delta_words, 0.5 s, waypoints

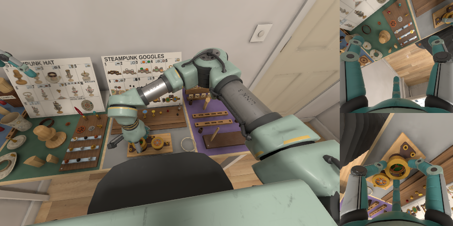R -136 512 234, 0 100 0, -30 0 95, 52, tips 0 -32 147, 32 18 146, -28 16 146. L -472 204 288, 0 100 0, 99 0 14, 142, tips 0 82 147, 71 -41 147, -71 -41 147. Base. Head -8 52. Camera 1387, 0 79 61, 100 0 0

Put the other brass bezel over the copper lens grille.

R right 5 down 22 away 2 close 15t501521492i475483489m522487490 L right 0 tipaway 0 B500500500
